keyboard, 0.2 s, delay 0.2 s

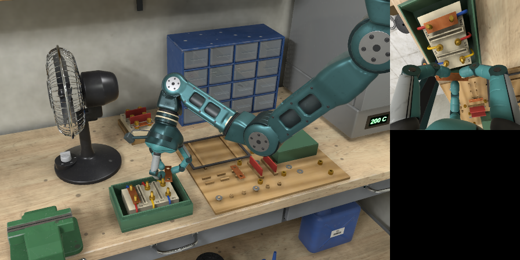R -68 729 946, 1 100 0, 42 0 91, 23, tips 0 -19 136, 16 9 136, -20 11 137. Base. Camera 833, 1 53 85, 100 -2 0

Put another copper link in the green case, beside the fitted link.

> a13 f9 s4 q4 x15
